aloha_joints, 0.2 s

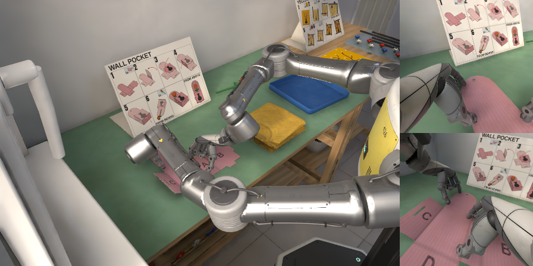R joints 76 39 -78 104 -142 78 -54, 633 -10 24, 20 37 -91, 87 -49 -1, 47, tips 12 7 133, 16 95 135, 6 47 80, -11 44 72. L joints 71 27 -63 57 97 -49 8, 790 4 18, -28 -38 -88, -83 56 2, 51, tips 11 -4 133, 16 -96 135, 6 -47 80, -11 -44 71. Torso joints 618. Base. Camera 380 791 858, 23 -74 -64, -95 -31 2
[1.239, 0.466, -1.092, 0.993, 1.698, -0.847, 0.132, 0.49, 0.011, -0.004, 0.133, 0.016, -0.096, 0.135, 0.006, -0.047, 0.080, -0.011, -0.044, 0.071, 1.322, 0.674, -1.354, 1.814, -2.477, 1.359, -0.951, 0.46, 0.012, 0.007, 0.133, 0.016, 0.095, 0.135, 0.006, 0.047, 0.080, -0.011, 0.044, 0.072, 0.618, 0.000, 0.000, 0.000]

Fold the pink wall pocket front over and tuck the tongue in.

[1.219, 0.456, -1.091, 0.980, 1.695, -0.830, 0.102, 0.48, 0.011, -0.006, 0.134, 0.016, -0.096, 0.135, 0.006, -0.047, 0.080, -0.010, -0.043, 0.072, 1.346, 0.755, -1.350, 1.871, -2.420, 1.373, -0.989, 0.33, 0.014, 0.017, 0.123, 0.016, 0.086, 0.126, 0.006, 0.046, 0.080, -0.010, 0.043, 0.072, 0.617, 0.000, 0.000, 0.001]
